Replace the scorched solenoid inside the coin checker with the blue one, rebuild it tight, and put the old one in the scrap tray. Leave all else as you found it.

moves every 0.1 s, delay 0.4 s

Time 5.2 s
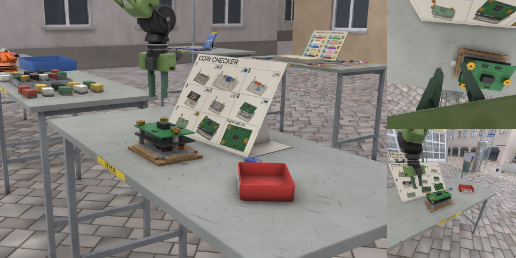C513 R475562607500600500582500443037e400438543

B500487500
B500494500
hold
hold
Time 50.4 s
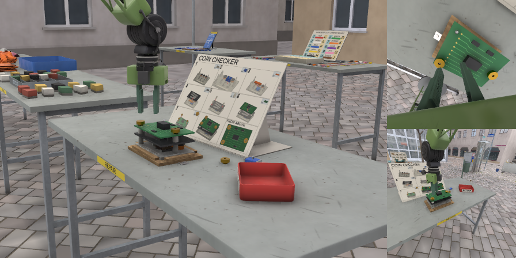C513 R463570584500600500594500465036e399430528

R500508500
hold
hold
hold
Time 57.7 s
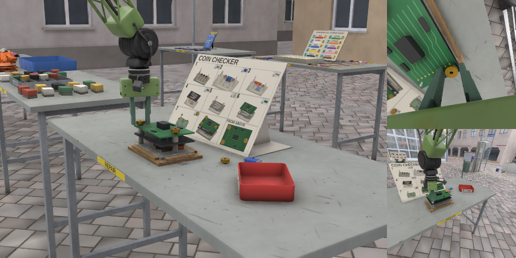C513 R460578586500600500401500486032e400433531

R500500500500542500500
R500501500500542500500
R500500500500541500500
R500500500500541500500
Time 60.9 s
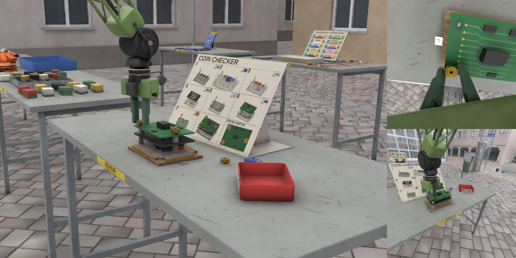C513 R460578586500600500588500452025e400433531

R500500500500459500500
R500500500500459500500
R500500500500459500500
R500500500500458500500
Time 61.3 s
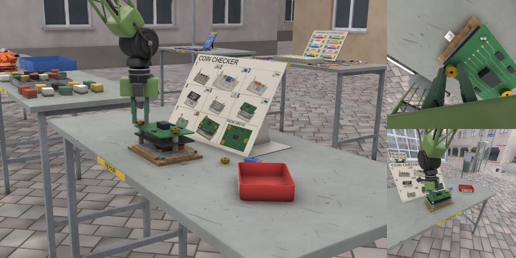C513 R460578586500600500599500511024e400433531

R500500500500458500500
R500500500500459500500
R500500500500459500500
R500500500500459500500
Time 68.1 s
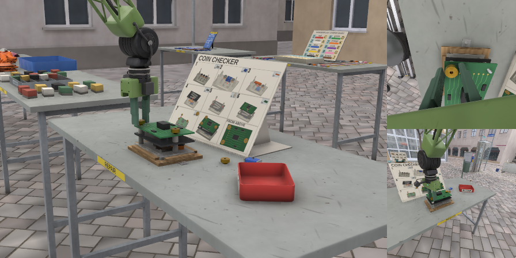C513 R460578586500600500577500564032e400433531

R500500500500541499500
R500500500500541499500
R500499500500541500500
R500500500500538500500
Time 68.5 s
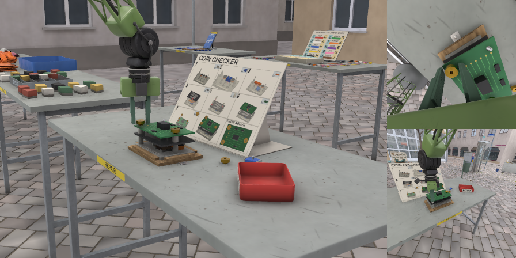C513 R460578586500600500600500509032e400433531

R500500500500524500500
R500500500500509500500
hold
hold
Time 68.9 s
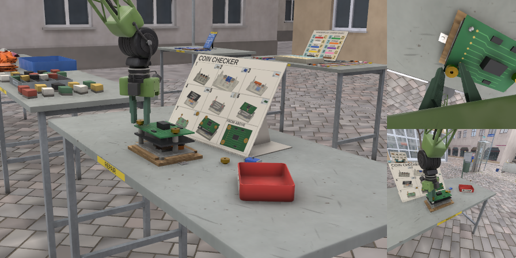C513 R460578586500600500587500451032e400433531

R500500500500483500481
R500500500500466500500
R500500500500459500500
R500500500500459500500
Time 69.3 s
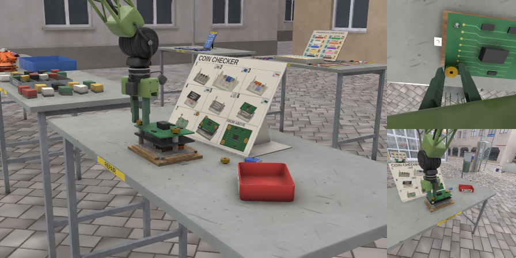C513 R460578586500600500579500439032e400433531

R500500500500459500500
R500500500500459500500
R500500500500459500500
R500500500500459500500
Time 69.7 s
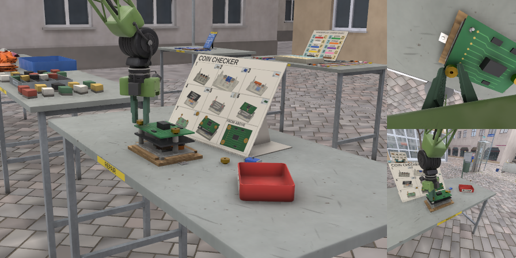C513 R460578586500600500598500481025e400433531

R500500500500459500500
R500500500500458500500
R500500500500458500500
R500500500500459500500
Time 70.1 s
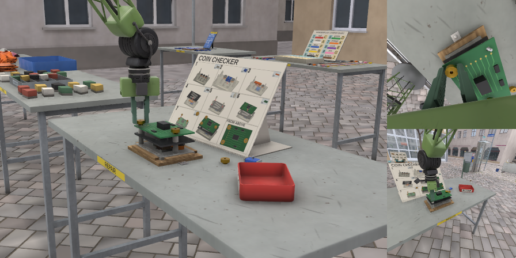C513 R460578586500600500592500540025e400433531

R500500500500459500500
R500500500500459500500
R500500500500459500500
R500500500500459500500
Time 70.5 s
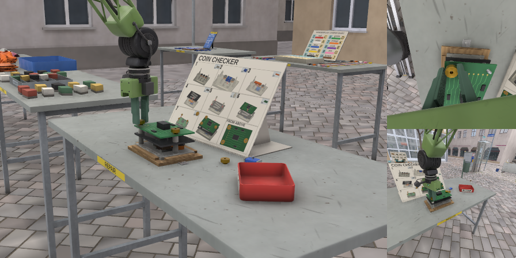C513 R460578586500600500552500585025e400433531

R500500500500458500500
R500500500500458500500
R500500500500459500500
R500500500500459500500
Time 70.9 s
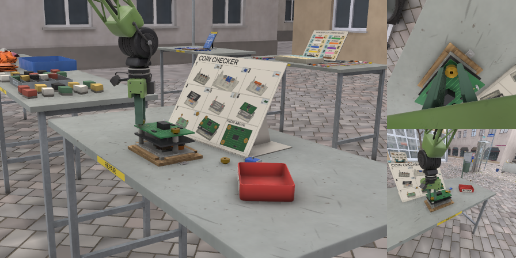C513 R460578586500600500494500600025e400433531

R500500500500459500500
R500500500500459500500
R500500500500459500500
R500500500500459500500
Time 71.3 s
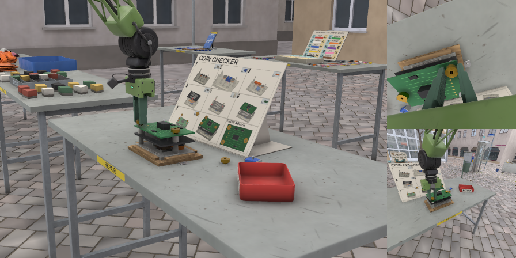C513 R460578586500600500438500578025e400433531

R500500500500459500500
R500500500500458500500
R500500500500458500500
R500500500500459500500
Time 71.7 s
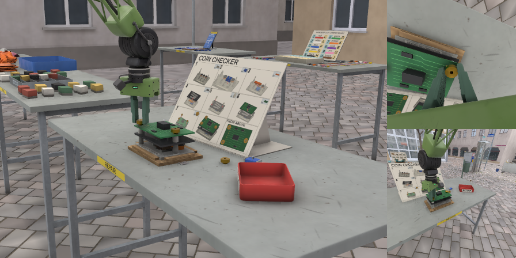C513 R460578586500600500404500529025e400433531

R500500500500459500500
R500500500500459500500
R500500500500459500500
R500500500500459500500
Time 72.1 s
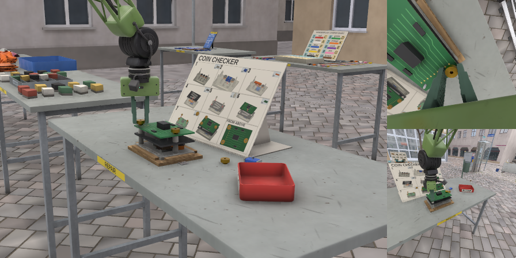C513 R460578586500600500405500469025e400433531

R500500500500458500500
R500500500500458500500
R499500500500459500500
R499500500500459500500
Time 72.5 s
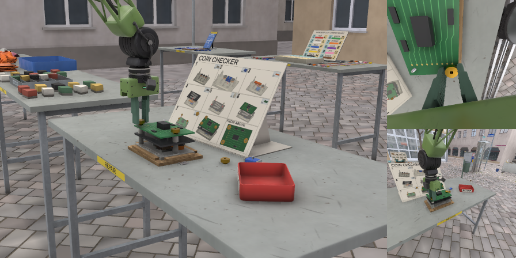C513 R460578586500600500439500420025e400433531

R500500500500459500500
R500500500500459500500
R500500500500461500500
R500500500500475500500
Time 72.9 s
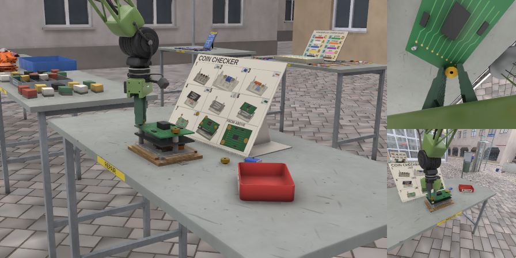C513 R460578586500600500496500400025e400433531

hold
hold
hold
R500500500500517500510
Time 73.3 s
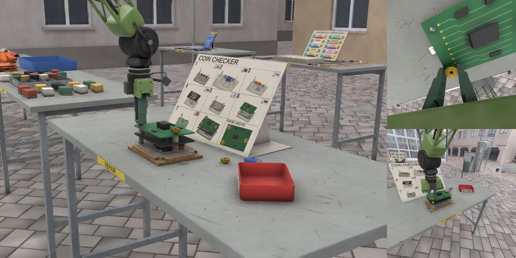C513 R460578586500600500551500414025e400433531

R500500500500534500507
R500500500500541500500
R500500500500541500500
R500500500500541500500
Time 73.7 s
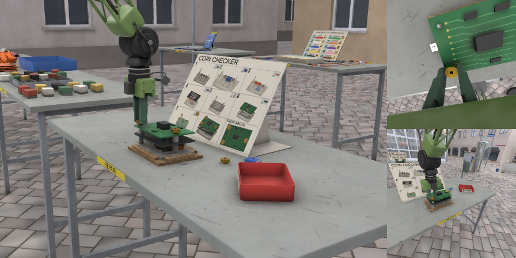C513 R460578586500600500551500414025e400433531

R500500500500541500500
R500500500500541500500
R500500500500541500500
R500500500500542500500
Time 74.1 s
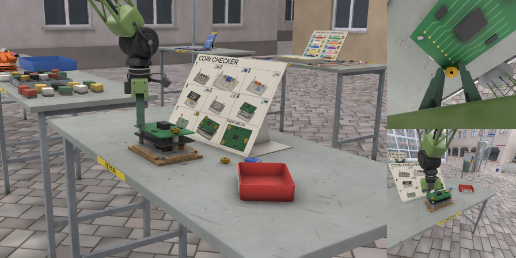C513 R460578586500600500494500400032e400433531

R500500500500542500500
R500500500500541500500
R500500500500541500500
R500500500500541500500
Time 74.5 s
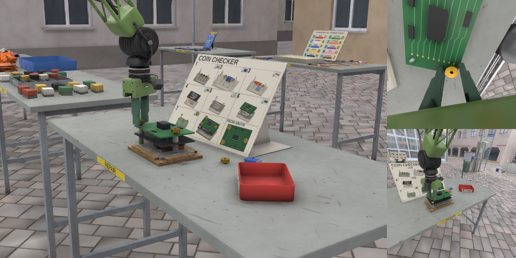C513 R460578586500600500438500421032e400433531

R500500500500541500500
R500500500500541500500
R500500500500541500500
R500500500500541500500
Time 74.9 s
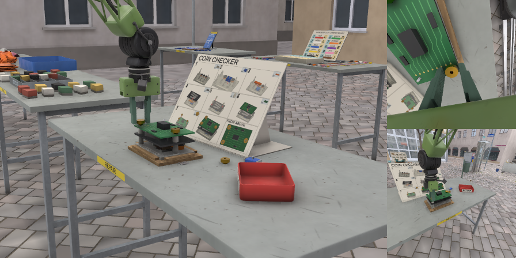C513 R460578586500600500404500471032e400433531

R500500500500541500500
R500500500500541500500
R500500500500541500500
R500500500500542500500
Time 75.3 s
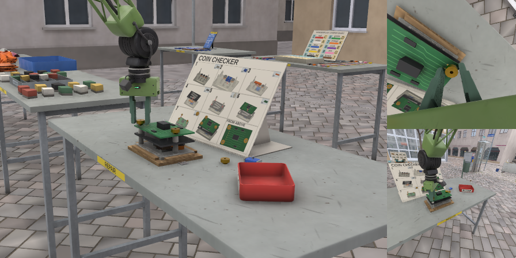C513 R460578586500600500405500531032e400433531

R500500500500542500500
R500500500500541500500
R500500500500541500500
R500500500500541500500
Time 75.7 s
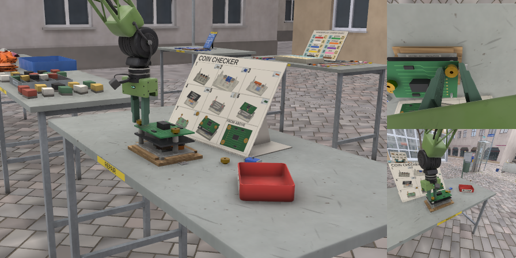C513 R460578586500600500439500580032e400433531

R500500500500541500500
R500500500500541500500
R500500500500541500500
R500500500500541500500
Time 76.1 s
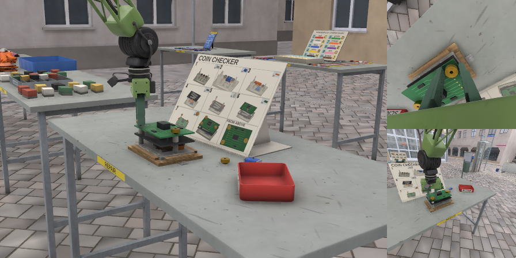C513 R460578586500600500496500600032e400433531

R500500500500541500500
R500500500500542500500
R500500500500542500500
R500500500500541500500
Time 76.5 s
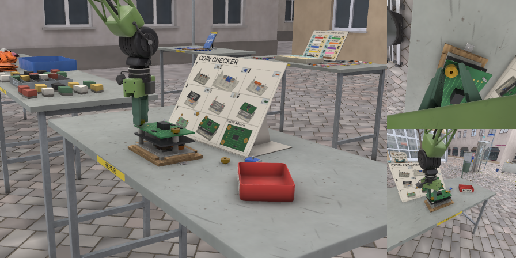C513 R460578586500600500554500584032e400433531

R500500500500541500500
R500500500500541500500
R500500500500541500500
R500500500500541500500
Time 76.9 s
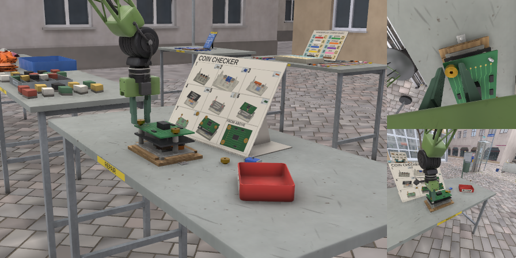C513 R460578586500600500593500538032e400433531

R500500500500541500500
R500500500500538500500
R500500500500524500500
R500500500500509500500
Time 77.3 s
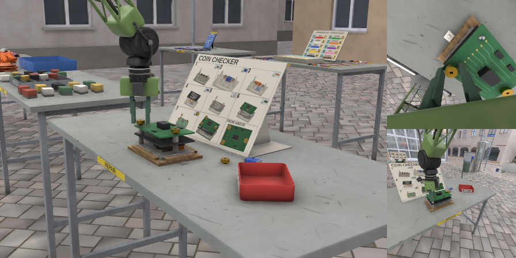C513 R460578586500600500598500478032e400433531

hold
hold
R499500500500483499481
R499500500500466500500
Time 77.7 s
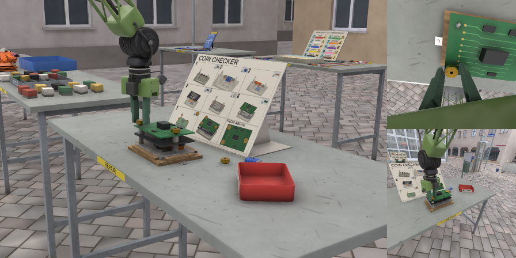C513 R460578586500600500579500439032e400433531

R500499500500459500500
R501500500500459500500
R500500500500459500500
R500500500500459500500
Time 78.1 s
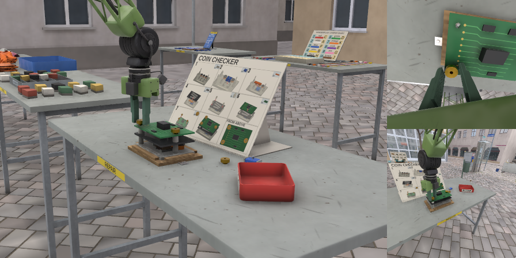C513 R460578586500600500588500452027e400433531

R500499500500459500500
R500499500500459500500
R500500500500458500500
R500500500500458500500
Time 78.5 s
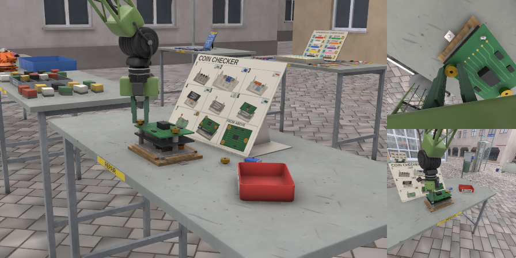C513 R460578586500600500599500511024e400433531

R500500500500459500500
R500500500500459500500
R499500500500459500500
R499500500500459500500
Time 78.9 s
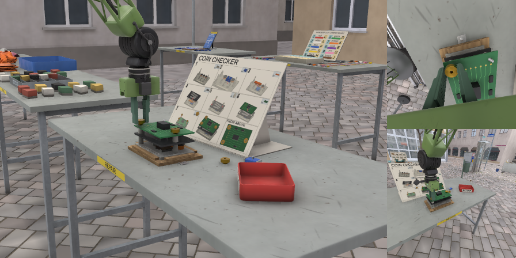C513 R460578586500600500575500566024e400433531

R499500500500459500500
R500500500500458500500
R499500499500458501500
R499500499500459501500
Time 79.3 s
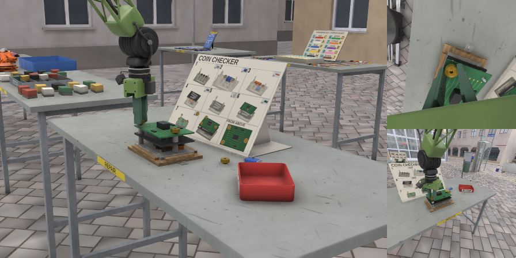C513 R460578586500600500524500597024e400433531

R499500499500459500500
R500499499500459500500
R500499499500459500500
R500499499500459500500
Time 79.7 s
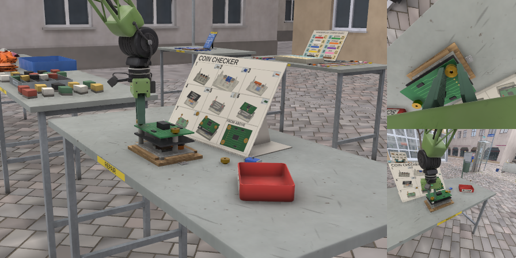C513 R460578586500600500464500593024e400433531

R499500499500458500500
R500500499499458500500
R500499499499459500500
R500499499500459500500
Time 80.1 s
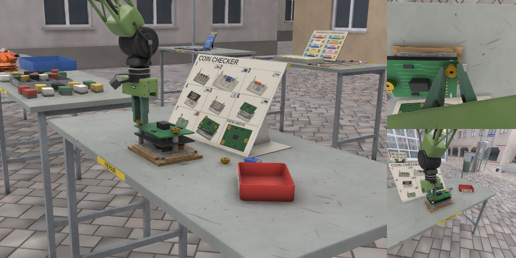C513 R460578586500600500417500556024e400433531

R500500500500459500500
R500500500500459500500
R500500500500459500500
R500500500500459500500
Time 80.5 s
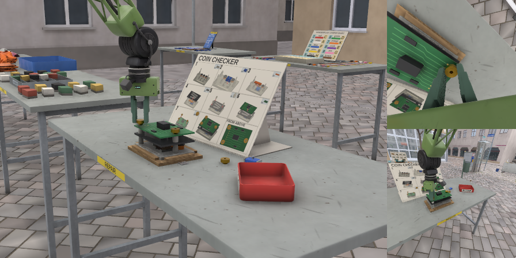C513 R460578586500600500400500499024e400433531

R500500500500459500500
R500499500500458500500
R500499500500458500500
R500499500500459500500
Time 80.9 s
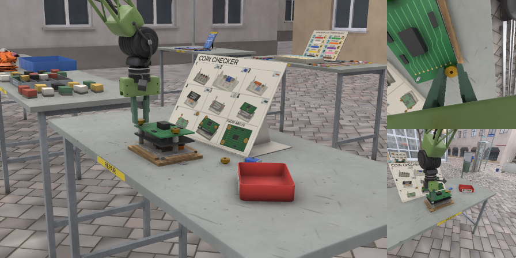C513 R460578586500600500418500442024e400433531

R500500500500459500500
R500500500500459500500
R500500500500459500500
R500500500500459500500
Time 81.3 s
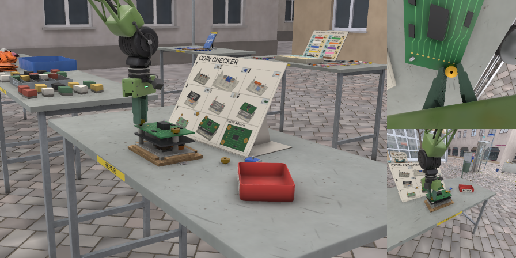C513 R460578586500600500467500406024e400433531

R500499500500461500500
R500500500500475500500
hold
hold
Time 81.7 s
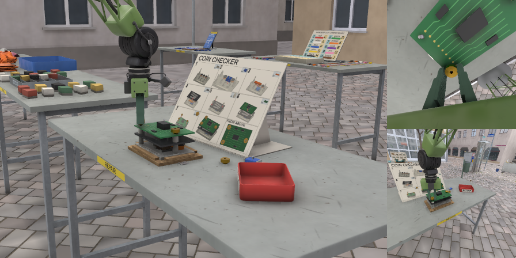C513 R460578586500600500526500403024e400433531

hold
R500500500500517500510
R500500500500534500508
R500500500500541500500
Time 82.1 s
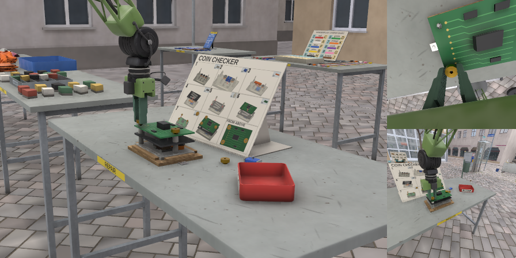C513 R460578586500600500553500415024e400433531

R500500500500541500500
R500500500500541500500
R500500500500541500500
R500499500500541500500
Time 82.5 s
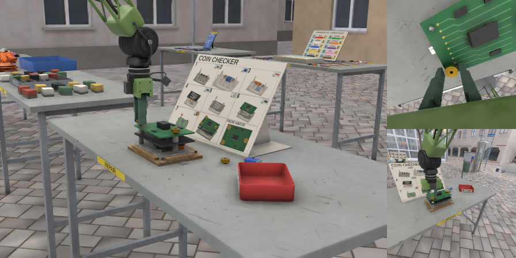C513 R460578586500600500524500403032e400433531

R500500500500541500500
R500500500500541500500
R500500500500541500500
R500500500500541500500
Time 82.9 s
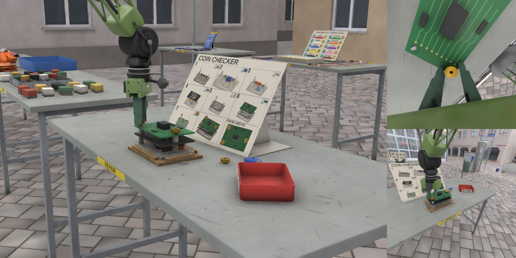C513 R460578586500600500465500406032e400433531

R500500500500541500500
R500500500500541500500
R500500500500541500500
R500500500500541500500
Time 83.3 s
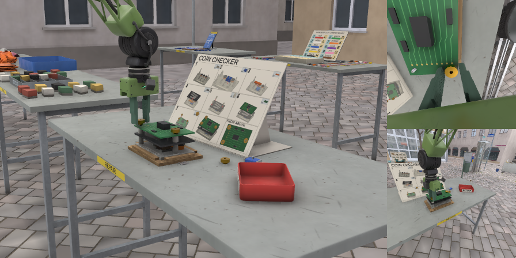C513 R460578586500600500418500443032e400432531

R500500500500541500500
R500500500500541500500
R500500500500541500500
R500500500500541501500
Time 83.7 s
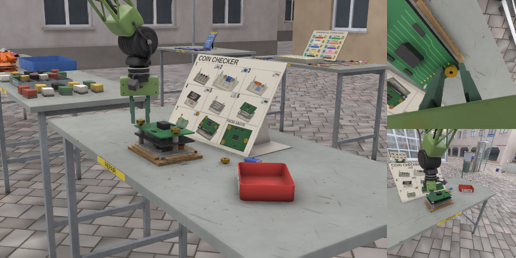C513 R460578586500600500400500500032e400433531

R500500500500541500500
R501500500500541500500
R500500500500541500500
R500500500500541500500
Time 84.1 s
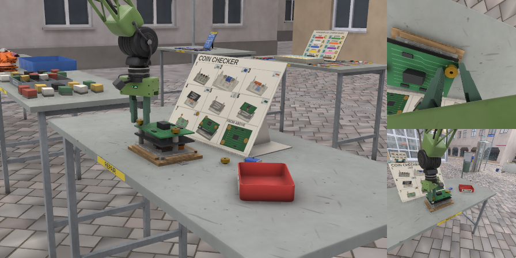C513 R460578586500600500418500557032e400433531

R500500500500541500500
R500500500500541500500
R500500500500541500500
R500500500500541500500
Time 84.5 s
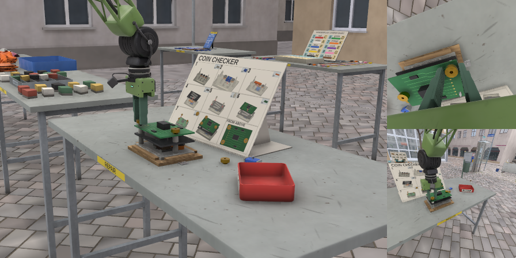C513 R460578586500600500465500594032e400433531

R500500500500541500500
R500500500500541500500
R500500500500541500500
R500500500500541500500
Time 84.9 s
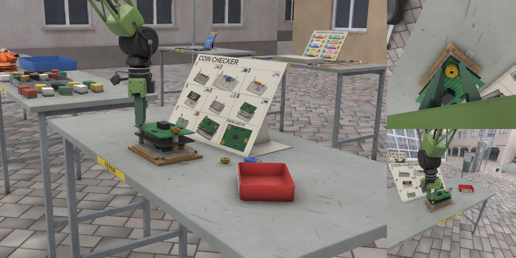C513 R460578586500600500525500597032e400433531

R500500500500541500500
R500500500500532500500
R500500500500516500500
hold
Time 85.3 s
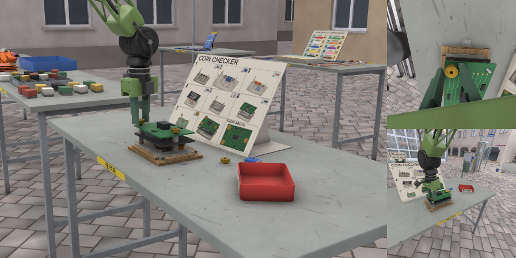C513 R460578586500600500576500565032e400433531

hold
R500500500500482500481
R500500500500465500500
R500500500500459500500
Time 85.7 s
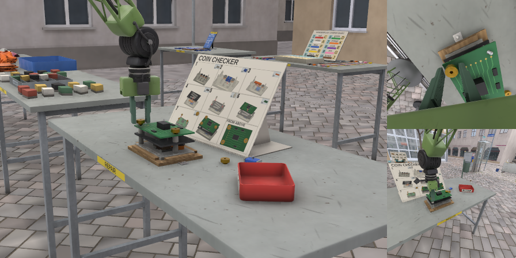C513 R460578586500600500594500534032e400433531

R500500500500458500500
R500500500500458500500
R500500500500458500500
R500500500500458500500
